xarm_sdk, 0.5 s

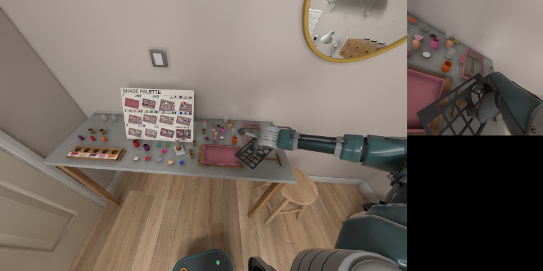R 496 -372 81, 0 0 -100, 81 -58 0, 23, tips 15 20 124, 15 73 126, 7 44 65, -10 41 58, -22 41 53. Base. Camera 131 -23 631, 68 -15 -72, -22 -98 0
arm.set_servo_cartesian([496.0, -372.3, 81.1, -180.0, -0.3, 54.4])
arm.set_gripper_position(205)
arm.move_thumb(15.0, 20.2, 124.4)
arm.move_index(15.3, 72.7, 125.5)
arm.move_middle(6.9, 44.1, 65.2)
arm.move_ring(-9.9, 41.4, 58.0)
arm.move_little(-21.5, 41.5, 52.5)
base.move(0.0, 0.0, 0.0)

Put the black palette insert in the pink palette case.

arm.set_servo_cartesian([512.2, -308.0, 83.9, -180.5, -0.6, 103.5])
arm.set_gripper_position(69)
arm.move_thumb(15.2, 28.5, 123.2)
arm.move_index(16.3, 64.5, 123.9)
arm.move_middle(6.9, 44.2, 65.2)
arm.move_ring(-10.0, 41.5, 57.8)
arm.move_little(-21.2, 41.5, 52.5)
